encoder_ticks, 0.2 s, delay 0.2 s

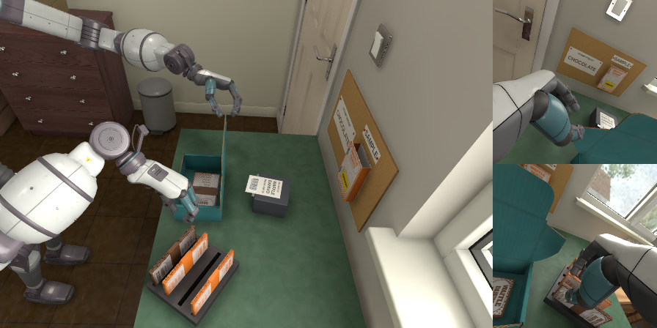R joints 59 38 -49 113 8 -91 71, 739 -193 904, 18 -6 -98, 90 -40 18, 31, tips 21 32 153, 30 83 154, 5 83 154. L joints 56 47 -40 97 48 -34 77, 837 196 953, 29 -77 -57, -94 -35 0, 31, tips 22 -32 153, 30 -83 154, 6 -83 155. Torso joints 492. Base. Camera 874 -661 1570, 4 70 -71, 100 1 7
2717,2482,1495,3330,2140,1007,2858,31,21,32,153,30,83,154,5,83,154,2684,2586,1588,3157,2591,1666,2925,31,22,-32,153,30,-83,154,6,-83,155,492,0,0,2048

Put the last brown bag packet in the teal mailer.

2691,2536,1535,3319,2190,987,2891,31,21,32,153,30,84,155,6,83,154,2684,2586,1588,3155,2592,1667,2924,31,22,-32,152,30,-83,154,6,-83,155,492,0,0,2048
